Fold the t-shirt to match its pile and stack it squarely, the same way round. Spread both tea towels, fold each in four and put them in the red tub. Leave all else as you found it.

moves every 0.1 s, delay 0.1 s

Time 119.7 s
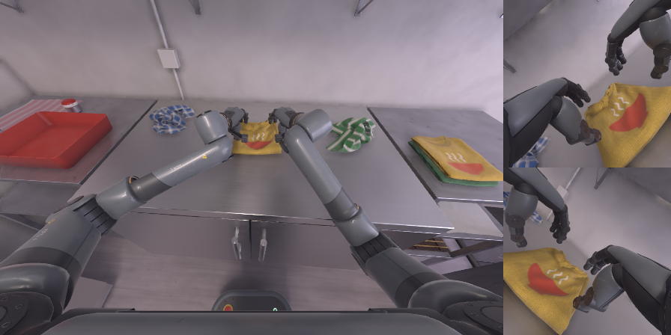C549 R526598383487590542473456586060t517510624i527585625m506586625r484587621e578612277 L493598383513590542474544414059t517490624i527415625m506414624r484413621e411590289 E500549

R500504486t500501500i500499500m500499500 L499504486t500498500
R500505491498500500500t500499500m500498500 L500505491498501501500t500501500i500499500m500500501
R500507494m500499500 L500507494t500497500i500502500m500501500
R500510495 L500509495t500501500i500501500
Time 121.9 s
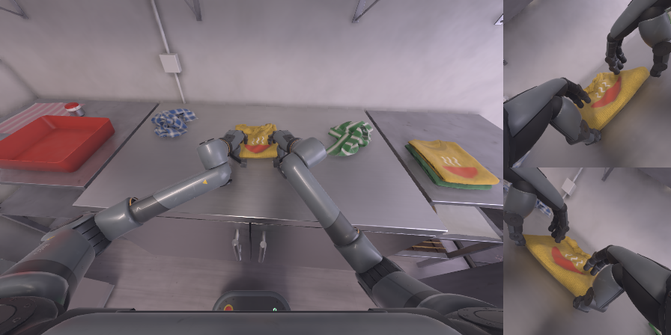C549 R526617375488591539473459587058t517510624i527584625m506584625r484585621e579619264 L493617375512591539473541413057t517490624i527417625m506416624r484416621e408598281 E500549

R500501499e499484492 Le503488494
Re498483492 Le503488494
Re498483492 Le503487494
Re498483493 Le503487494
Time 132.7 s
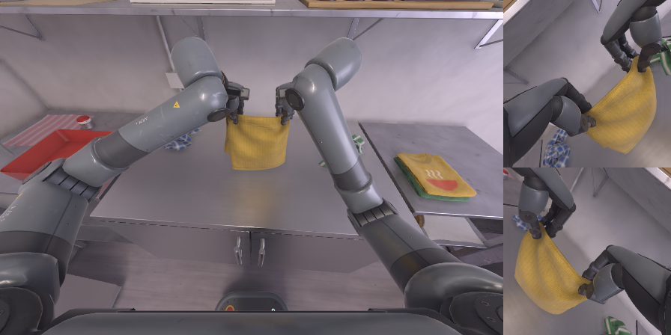C549 R526572364496599514471485595003t517533624i524551625m506553626r487548621e575598294 L492572363504599514470515406002t517467624i524447626m506449626r487452621e410571298 E500549

B500500518
L499499500500500499500 B500500526
L498499500 B500500533
R498500500 L498500499 B500500539
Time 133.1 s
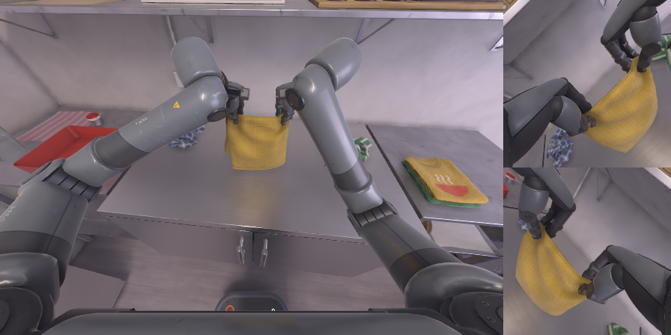C549 R526572364496599514471485595003t517533624i524551625m506553626r487548621e575598294 L492572363504599515470515406002t517467624i524447626m506449626r487452621e409571298 E500549

L498500499 B500500545
B500500550
B500500556
R499499499 B500500561
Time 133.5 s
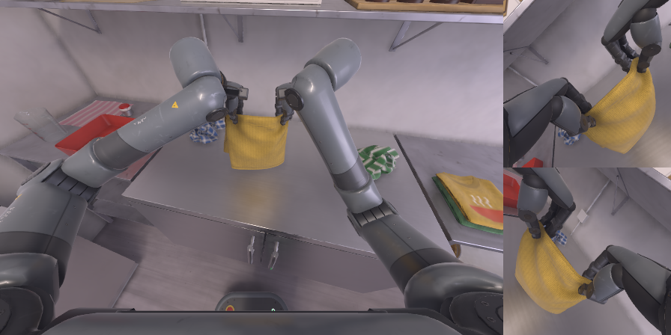C549 R526572364496599514471485595003t517533624i524552625m506553626r487548621e575598294 L492572363505599515470515406002t517467624i524447626m506448626r487452621e409571298 E500549

L499500500500499500500 B500500566
R499499499500499500500 B500500570
L499499499 B500500575
B500500577
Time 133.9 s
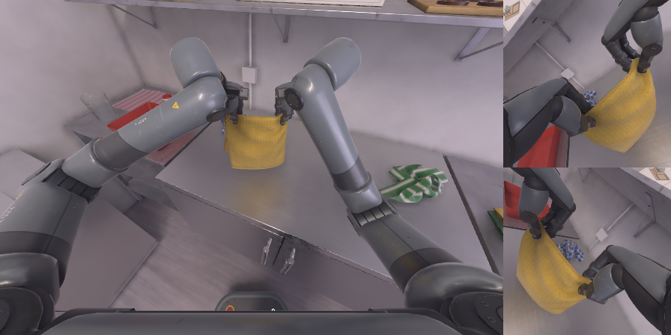C549 R525572364496599514471485594003t517533624i524552625m506553626r487548621e575597294 L492572363505599514471515406002t517467624i524447626m506448626r487452621e409571298 E500549

R500500500 B500500581
Rt504536483 L499500499 B500500583
B500500584
B500500584
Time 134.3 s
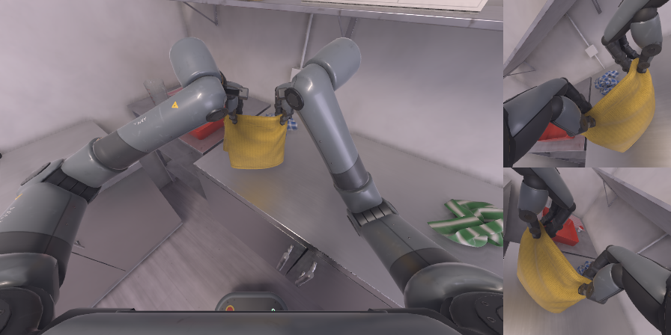C549 R525572364496599514471485594003t517533624i524552625m506553626r487548621e575597294 L492572363505599514471515406002t517466624i524447626m506448626r487452621e409571298 E500549

B500500584
B500500584
B500500583
B500500581
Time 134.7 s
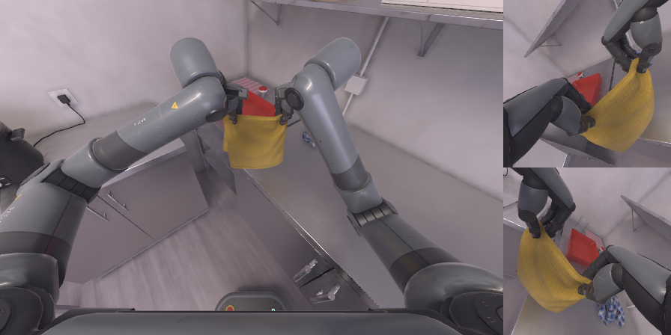C549 R525572364496599514471485594003t518533624i524552625m506553626r487548621e575597294 L492572363505599515471515406002t516466623i524447626m506448626r487452621e409571297 E500549

B500500578
B500500576
B500500572
B500500568
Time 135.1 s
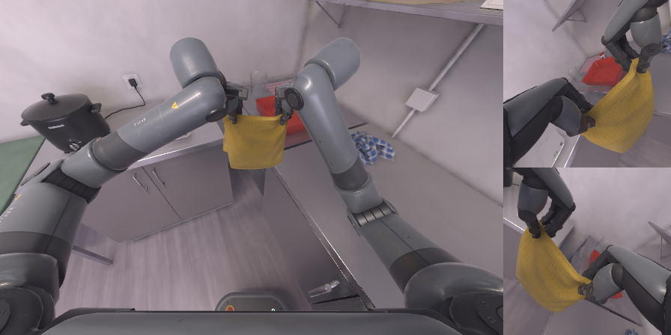C549 R525572364496599514471485594003t518533624i524552625m506552626r487548621e573597296 L492572363505599514471515406002t516466623i524447626m506448626r487452621e407571295 E500549

B500500563
B500500558
L501500500m500514492 B500500552
R501499499 B500500546
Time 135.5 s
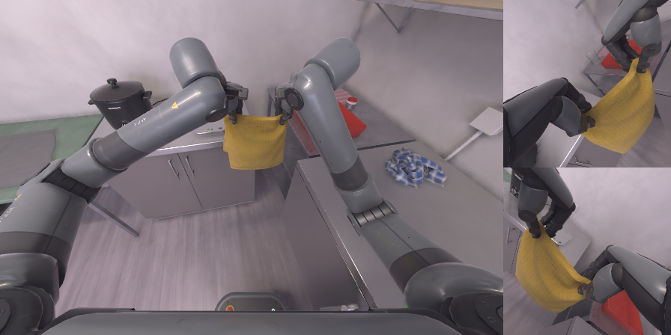C549 R525572364496599514471485594003t518533624i524552625m506552626r487548621e574597295 L492572363505599515471515406002t516466623i524447626m506448626r487452621e407571295 E500549

R502500499 B500500540
L501499499 B500500533
B500500527
L501499500 B500500520
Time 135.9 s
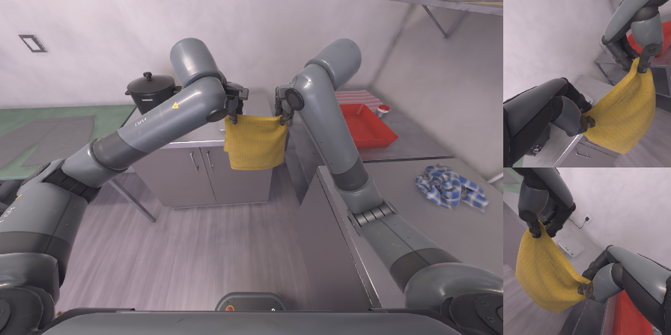C549 R526572364496599514471485594003t518533624i524552625m506552626r487548621e575598294 L492572363505599515471515406002t515466623i524447626m506448626r487452621e408571297 E500549

B500500513
R502499500 L502500500 B500500506
B497500501
B492500499
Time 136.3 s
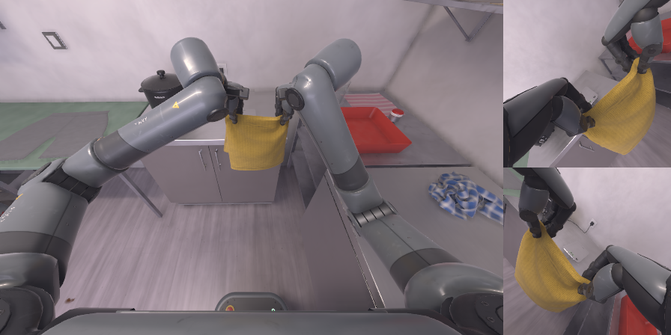C549 R526572364496599514471485594003t518533624i524552625m506552626r487548621e576598294 L492572363505599515471515406002t515466623i524447626m506448626r487452621e410571298 E500549

B485500499
L499498497 B478500500
B471500500
B464500500
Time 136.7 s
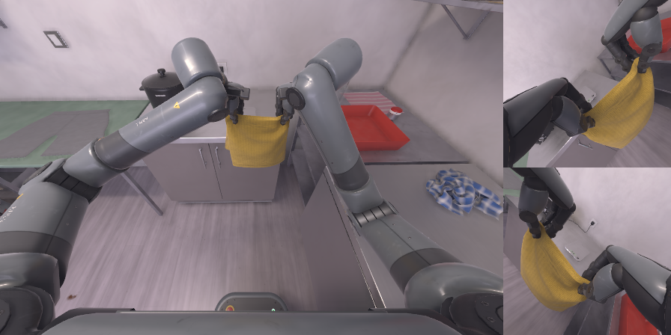C549 R526573364496599514471485594002t518533624i524552625m506552626r487548621e575597293 L493573363505599514471515405002t515466623i524447626m506448626r487452621e410571297 E500549

B459500500
B453500500
B448500500
R500499497 B443500500
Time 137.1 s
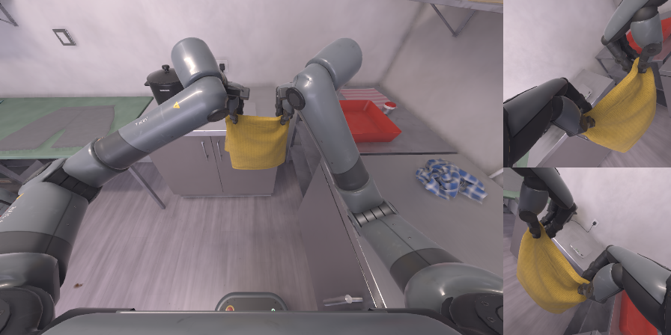C549 R526572364496599514471485594002t518533624i524552625m506552626r487548621e575597293 L492572363505599514471515406002t515466623i524447626m506448626r487452621e410571297 E500549

B440500500
B436500500
B433500500
B431500500
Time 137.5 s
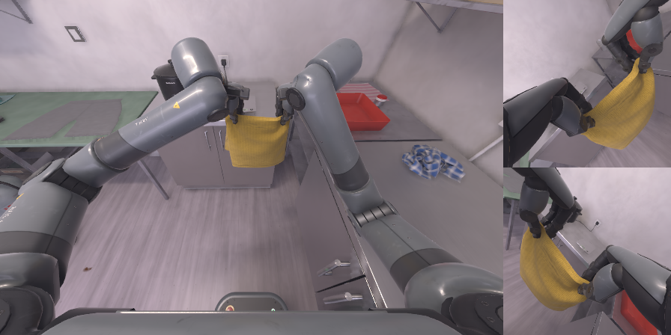C549 R526572364496599514471485594002t518533624i524552625m506552626r487548621e576598290 L492572363505599515471515406002t515466623i524447626m506448626r487452621e410571294 E500549

B429500500
B428500500
B427500500
B429500500
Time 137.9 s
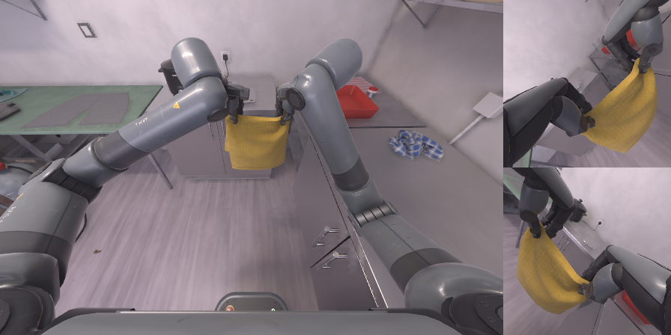C549 R526572364496599514471485594002t518533624i524552625m506552626r487548621e576598293 L492572363505599514471515406002t515466623i524447626m506448626r487452621e410571298 E500549

B429500500
B432500500
B435500500
B437500500
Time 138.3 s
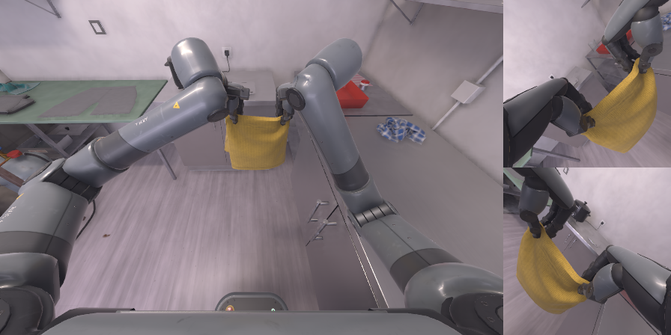C549 R526572364496599514471485594002t518533624i524552625m506552626r487548621e576598294 L492572363505599515471515406002t515466623i524447626m506448626r487452621e410571298 E500549

B440500500
B445500500
B450500500
B456500500
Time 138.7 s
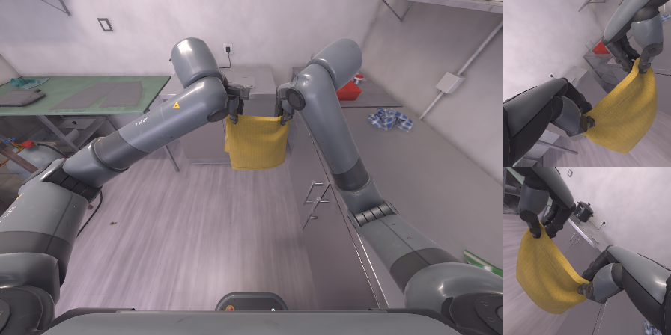C549 R526572364496599514471485594002t518533624i524552625m506552626r487548621e576598294 L492572364505599515471515406002t515466623i524447626m506448626r487452621e410571298 E500549

B461500500
B467500500
B473500500
B480500500
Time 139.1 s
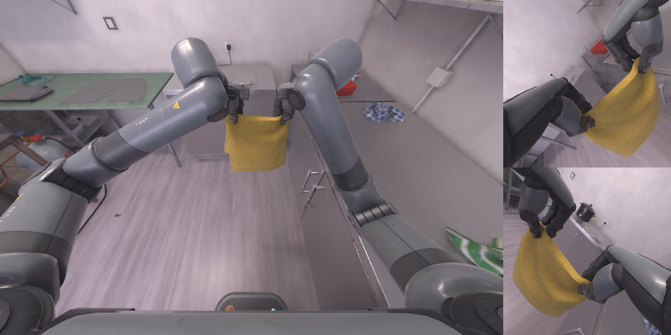C549 R526572364496599514471485594002t518533624i524552625m506552626r487548621e576598294 L492572363505599515471515406002t515466623i524447626m506448626r487452621e410571298 E500549

B487500500
B494500500
B499500494
B500500480
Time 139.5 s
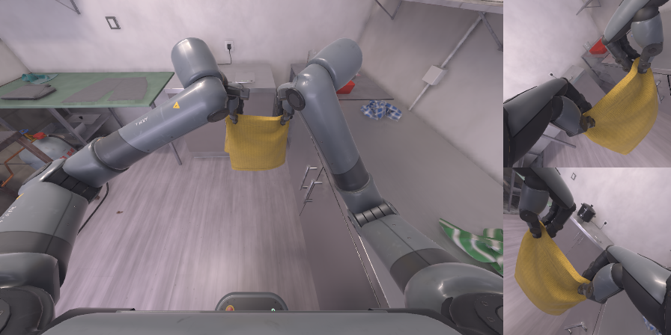C549 R526572364496599515471485594002t518533624i524552625m506552626r487548621e576598294 L492572364505599515471516406002t515466623i524447626m506448626r487452621e410571299 E500549

R501500501500501500500 L501500501 B500500462
R503499499 L503499499500501501500 B500500446
R504499498 B500500436
R504500499 L503500499 B500500433
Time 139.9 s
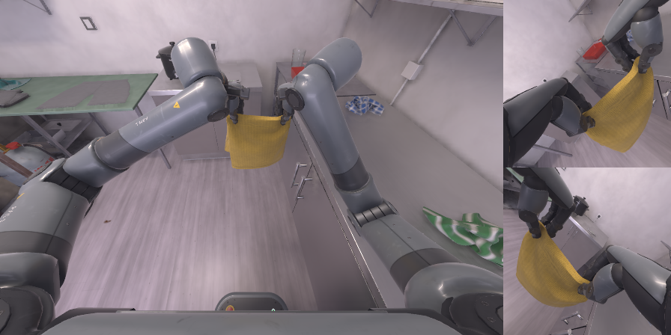C549 R526572364496599514472485595002t518533624i524552625m506552626r487548621e576598293 L493572363505599514470515406002t515466623i524447626m506448626r487452621e410571298 E500549

B500500437
B500500445
R498499499 B500500458
R498499499 L498499499 B500500474
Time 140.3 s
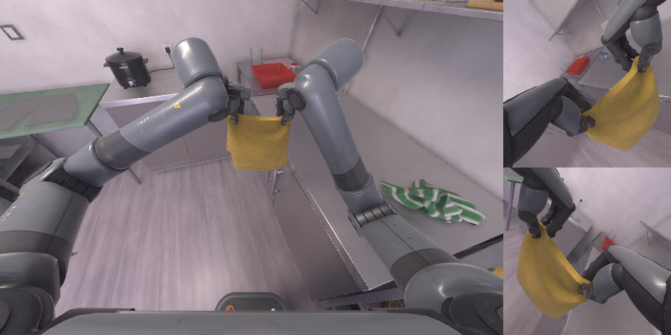C549 R526572364496599514472485595003t518533624i524552625m506552626r487548621e575598293 L493572363504599514470515406002t516466623i524447626m506448626r487452621e409571298 E500549

hold
R497500500 L496499500 B500500500
B500500500
B500500497
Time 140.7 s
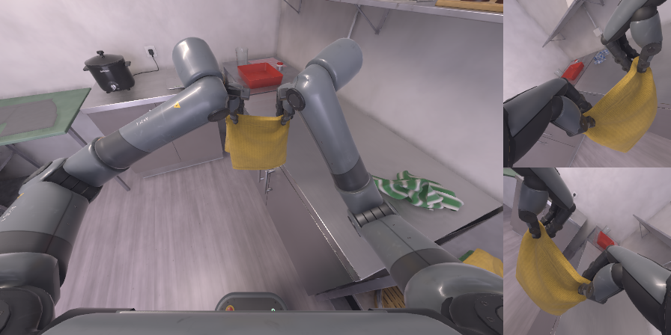C549 R526572364496599514471485595003t518533624i524552625m506552626r487548621e575598293 L492572363504599515470515406002t516466623i524447626m506448626r487452621e409571298 E500549

B500500494
B500500492
B500500490
L500500500 B500500489
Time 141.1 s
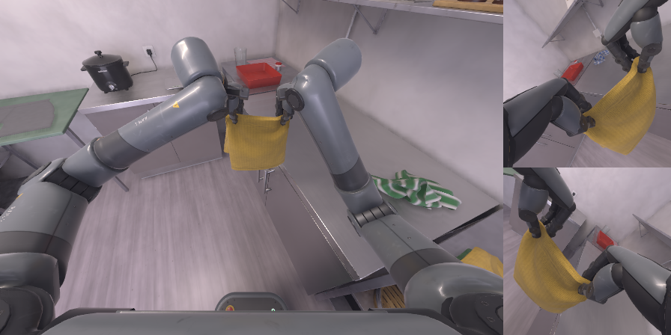C549 R526572364496599514471485595003t518533624i524552625m506552626r487548621e575598293 L492572363504599515470515406002t516466623i524447626m506448626r487452621e409571298 E500549

B500500488
B500500488
B500500487
B500500486
